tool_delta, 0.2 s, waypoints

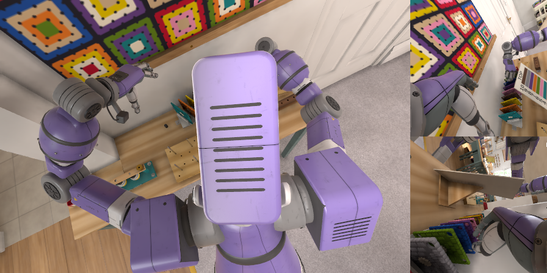R -46 791 519, -58 76 30, -57 -11 -81, 11, tips 15 34 124, 24 60 126, 6 60 125, -10 40 66. L -263 520 337, -3 98 17, -41 14 -90, 96, tips 15 12 123, 21 -106 124, 4 -106 125, -13 -107 122. Base. Camera 926, -15 93 34, 99 16 0

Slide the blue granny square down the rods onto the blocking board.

R503499503501501500501t500500500i500500500m500500500r500500500 L500500500
